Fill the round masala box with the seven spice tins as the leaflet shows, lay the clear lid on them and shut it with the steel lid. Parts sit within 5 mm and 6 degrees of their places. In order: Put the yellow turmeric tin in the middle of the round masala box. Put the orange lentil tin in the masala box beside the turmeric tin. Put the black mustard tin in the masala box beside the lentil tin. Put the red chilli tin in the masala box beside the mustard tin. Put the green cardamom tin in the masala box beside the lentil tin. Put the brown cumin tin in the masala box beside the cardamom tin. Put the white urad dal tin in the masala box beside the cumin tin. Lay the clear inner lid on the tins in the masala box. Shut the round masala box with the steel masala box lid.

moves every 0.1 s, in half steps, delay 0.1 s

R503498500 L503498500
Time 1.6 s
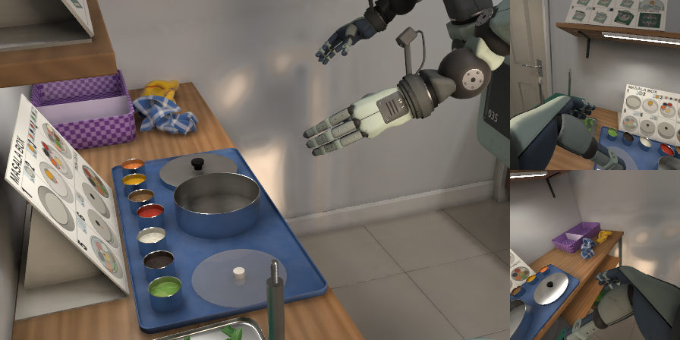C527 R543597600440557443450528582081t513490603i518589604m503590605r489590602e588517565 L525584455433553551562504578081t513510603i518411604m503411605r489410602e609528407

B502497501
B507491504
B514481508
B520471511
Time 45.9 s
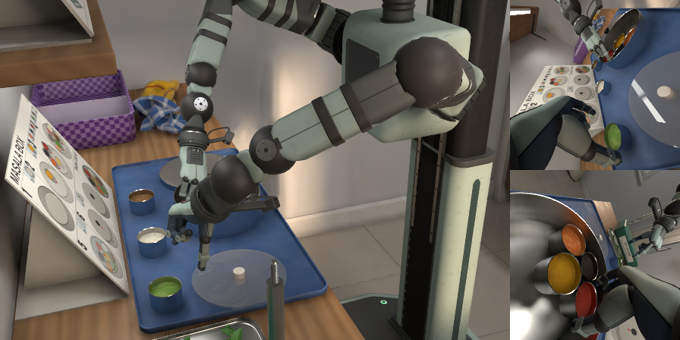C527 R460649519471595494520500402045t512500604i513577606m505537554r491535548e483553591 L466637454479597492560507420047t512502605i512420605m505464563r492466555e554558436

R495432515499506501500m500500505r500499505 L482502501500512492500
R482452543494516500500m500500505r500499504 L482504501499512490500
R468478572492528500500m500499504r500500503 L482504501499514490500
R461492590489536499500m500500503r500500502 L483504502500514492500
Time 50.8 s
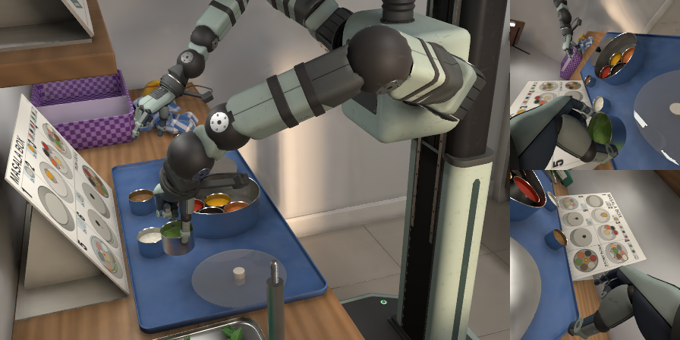C527 R429636580466594494439474426048t512498604i513580606m505537562r492534555e498553644 L463634468490599495543500410034t512494604i513430605m505463554r492466549e541555446

L545500603
L545500603t501488500r500499499
L545498603e491488514
L545498603e485490519
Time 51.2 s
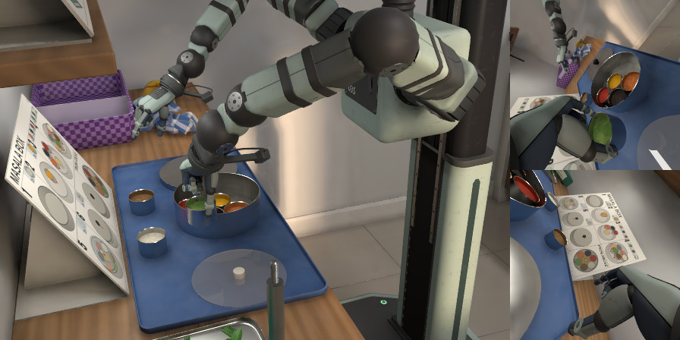C527 R429636580466594494439474426048t512498604i513580606m505537562r492534555e498553644 L471634491490599495543500410035t512494605i513430605m505463553r492465548e543550448

L545500603e479488527
L545500600500500500500e476486536
L543498594e473488538
L539498584
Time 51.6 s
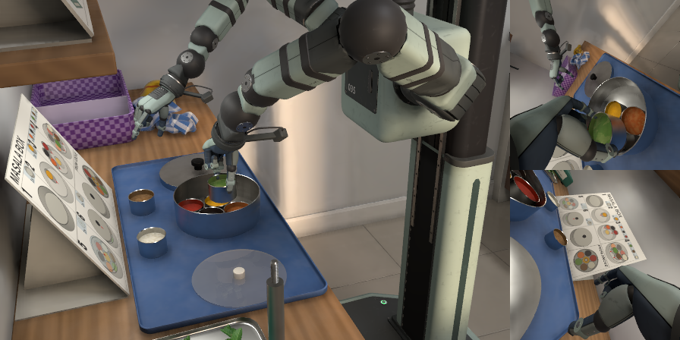C527 R429636580466594494439474426048t512498604i513580606m505537562r492534555e498553643 L480634513491599496543500410035t513494605i513430605m505463553r492464547e539547453

L530502565
L521506543
L512512522
L507516507
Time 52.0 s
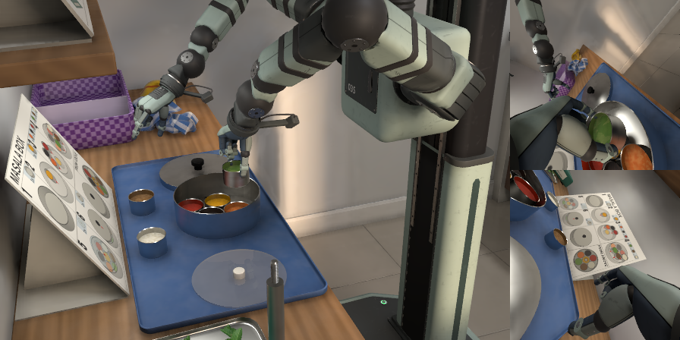C527 R429636581466594494439473426048t512498604i513580606m505537562r492534555e498553643 L485634528490599496543500410035t513494605i513430605m505463553r492464547e534545460

hold
L503502497
hold
hold
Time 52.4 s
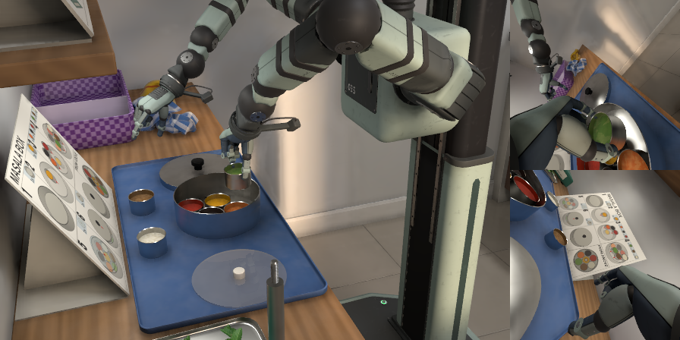C527 R429636580466594494439474426048t512498604i513580606m505537562r492534555e498553643 L486637529491599496543500410035t513494605i513430605m505463553r492464547e533546461

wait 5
L501498499
hold
hold
hold
L510504502
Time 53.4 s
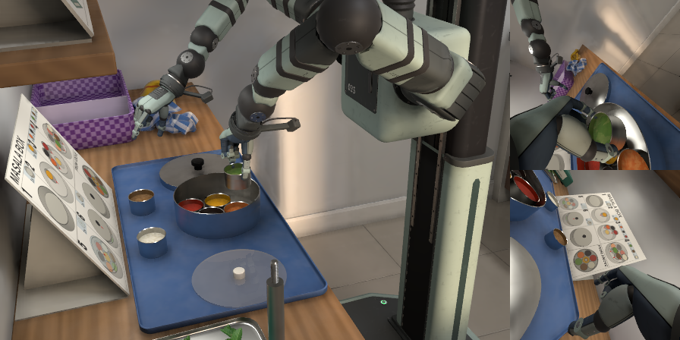C527 R429636581466594494439474426048t512498604i513580606m505537562r492534555e498553643 L486637528491599496543500410035t513494605i513430605m505463553r492464547e533546461

L514508506
L514512506
L508512503
L507514499
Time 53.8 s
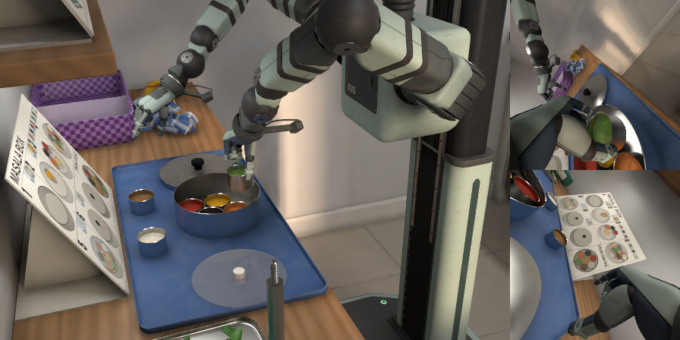C527 R429636581466594494439474426048t512498604i513580606m505537562r492534555e498553643 L487638530491599496543500410035t513494605i513430605m505463553r492464547e532547461

L507516499
L506516500
L504518502
L503524500
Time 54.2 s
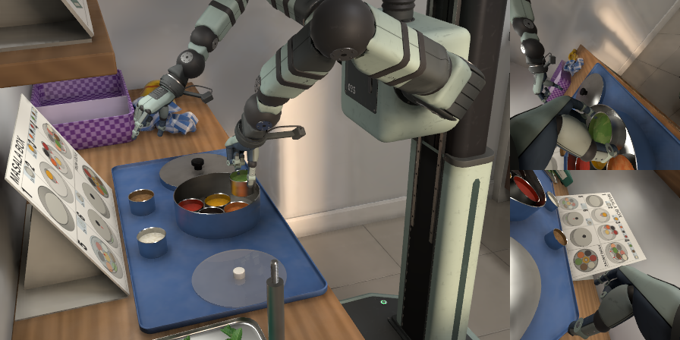C527 R429636581466594494439474426048t512498604i513580606m505537562r492534555e498553643 L488642530491599496543500410035t513494605i513430605m505463553r492464547e530549461

L501530499
L502532496
L502532496
L503526497
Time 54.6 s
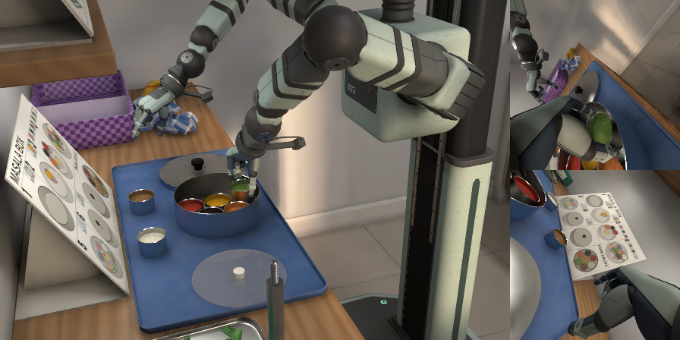C527 R429636581466594494439474426048t512498604i513580606m505537562r492534555e498553643 L488648530491599496543500410035t513494605i513430605m505463553r492464547e527553462

L501518499
L501512499
hold
hold
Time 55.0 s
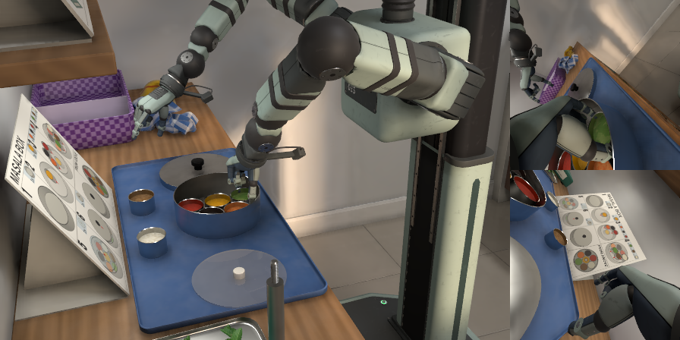C527 R429636581466594494439474426048t512498604i513580606m505537562r492534555e498553643 L488653530491599496543500410035t513494605i513430605m505463553r492464547e526556462

hold
R502498490499506499500 L503500497t501494500i500506500
R502498482500512497500 Lt500501500i500501500
R504500469500516494500 Li500499500
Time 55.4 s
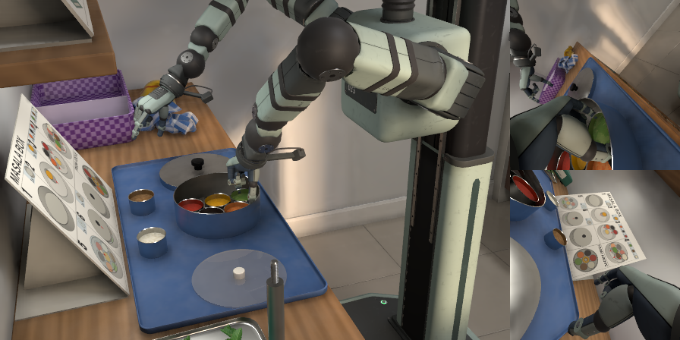C527 R429636580467594495437473427048t512498604i513580606m505537562r492534555e497553643 L488653529491599496543500410035t513494605i513430605m505463553r492464547e526556462

R503500459500520494500
R502500455500524494500 Lt500501500i500499500
R502498455499524493500 Li500499500
R503500456499524493500 Lt500503500i500497500
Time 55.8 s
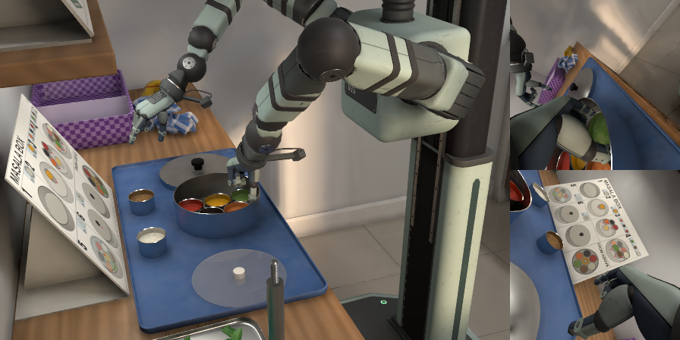C527 R430636573470595499426476436048t512498604i513580606m505537562r492534555e493549633 L488653529491599496543500410038t513495605i513428605m505463553r492464547e526556462

R502500458500526492500e476490432 L503494500t500502500i500498500
R502500458500526492500e479492430 L503476500t500505500i500494500m500501503r500501502
R502498458499524493500 L503454500t500502500i500497500m500500505r500501504
R503498456499524493500 L502438496t500503500i500495500m500500505r500501505
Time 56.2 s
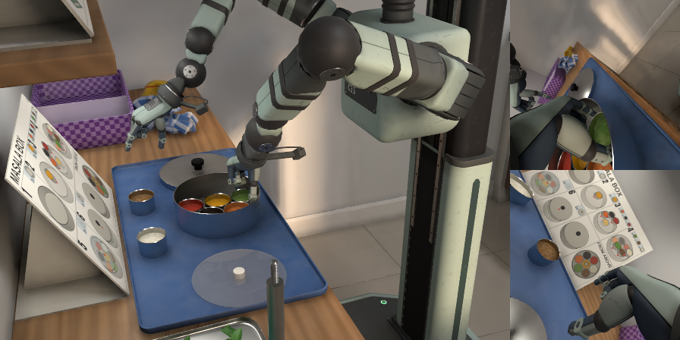C527 R430637564477597504415481451048t512498604i513580606m505537562r492534555e489546619 L488651529491599496543500410042t513499605i513425606m505463554r492465547e526555462

R503500456500524492500 L499434484500496503500m500500505r500501505e535464482
R502500455500524492500 L493452457501484504500m500500504r500501504
R501500456502524493500 L488478427504472507500m500500503r500500503
R501500456502526493500 L486490410507466510500m500500502
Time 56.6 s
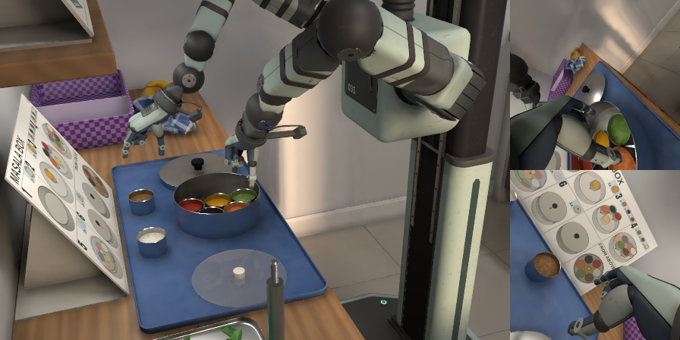C527 R430637555483598507407487467048t512498604i513580606m505537562r492534555e487545604 L488639525489599496547501412047t513502605i513420605m505463560r492466554e534548458

R502500455499526493500 L486492405505464512500
R503500456499524493500 L484494406504464510500
R502500460499524493500 L483494407504466510500
R502500460499524493500 L483494407504466513500
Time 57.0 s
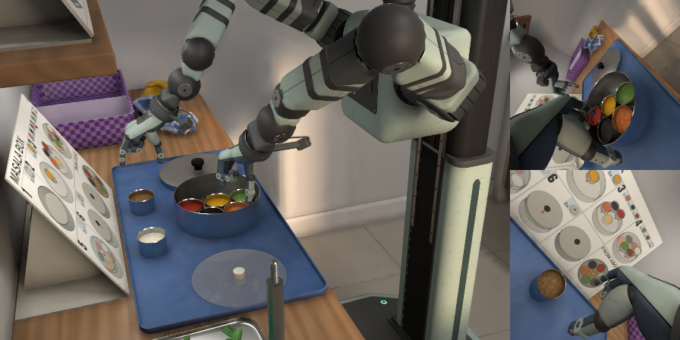C527 R431637546491599509402492484048t512498604i513580606m505537562r492534555e487547590 L484638505483598496568508427048t513502605i513420605m505463562r492466555e546550445

R502500460499524493500 L484494406504464513500e556528454
R502500463500522494500 L484494406504464510500e554530459
R501502469500518494500 L483494407504464510500
R502504482499512496500 L483494407504464510500
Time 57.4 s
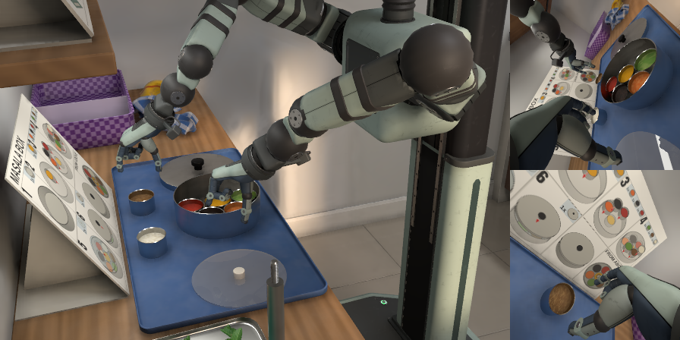C527 R431637537498599510400497502048t512498604i513580606m505537562r492534555e488551577 L481637485476597493583517447048t513502605i513420606m505463562r492466555e559555436

R502508490500508497500 L481492409505464512500
R501510499 L484492412504466510500
R501512501 L485494416504468510500
R501508501 L487494433502474509500
